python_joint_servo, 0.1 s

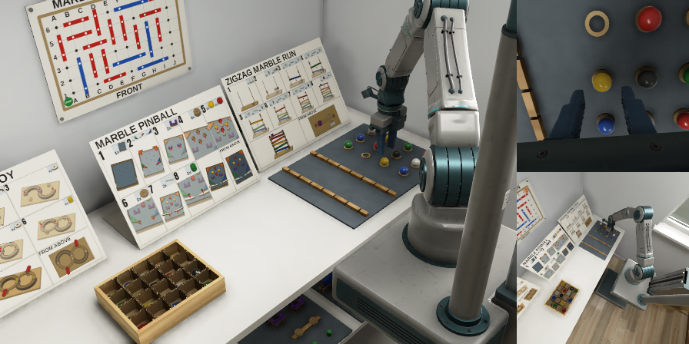R joints 48 50 11 97 -14 35 -31, 468 -351 829, 0 1 -100, 0 -100 -1, 38. Torso joints 553. Base. Camera -375 842 1741, 63 -53 -57, -67 -74 -6
arm.servo_j([0.846, 0.871, 0.185, 1.689, -0.238, 0.608, -0.534])
arm.gripper.move(0.038)
torso.move(0.553)
base.move(0.000, 0.000, 0.000)

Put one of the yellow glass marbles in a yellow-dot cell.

arm.servo_j([0.844, 0.880, 0.182, 1.687, -0.240, 0.600, -0.532])
